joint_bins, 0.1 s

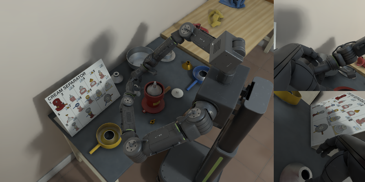R joints 89 30 -133 82 25 6 67, 573 -86 848, 11 17 -98, 54 81 20, 55, tips 13 5 104, 20 73 105, 5 73 105, -9 34 56, -18 33 50. L joints 56 47 -78 102 140 -18 -16, 487 4 996, -28 -85 -45, -88 41 -24, 56, tips 12 -5 105, 20 -74 105, 6 -74 106, -9 -34 55, -18 -33 50. Torso joints 761. Base. Camera 45 787 2117, 30 -52 -80, -86 -50 0

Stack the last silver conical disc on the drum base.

126 127 129 125 128 128 128 170 128 131 128 128 126 128 128 126 128 128 128 128 128 128 128 128 128 128 128 128 128 128 175 128 128 128 128 128 128 128 128 128 128 128 128 128 128 128 128 128 128 128
